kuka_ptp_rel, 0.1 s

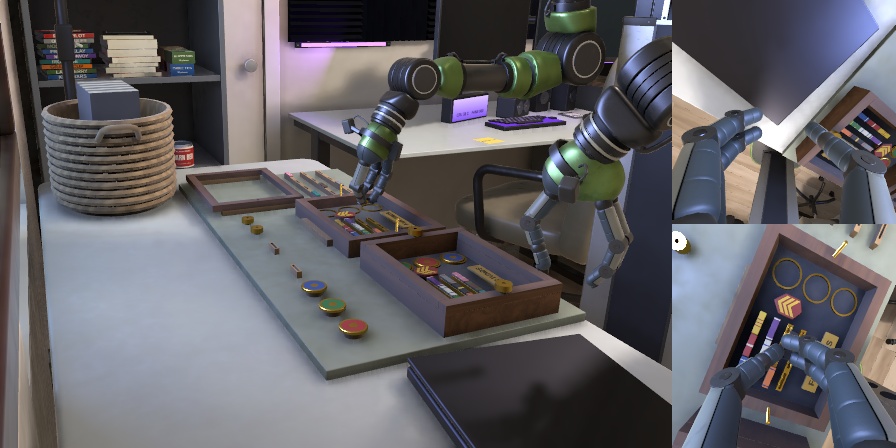R joints 26 -17 108 4 -55 141, 369 -406 835, -11 -31 -94, -99 -6 14, 0, tips 0 -9 145, 12 6 145, -12 12 147. L joints -10 16 82 39 -87 106, 564 66 889, -1 0 -100, 8 -100 0, 47, tips 0 32 145, 12 -32 147, -12 -32 147. Torso joints 713. Base. Camera 1313 333 1196, -72 -61 -33, -66 75 2

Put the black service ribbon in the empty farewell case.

R: PTP_REL {A1 -0.52, A2 0.14, A3 -1.08, A4 -0.34, A5 0.98, A6 0.56}
R: GRIP(0.0)
L: GRIP(47.0)
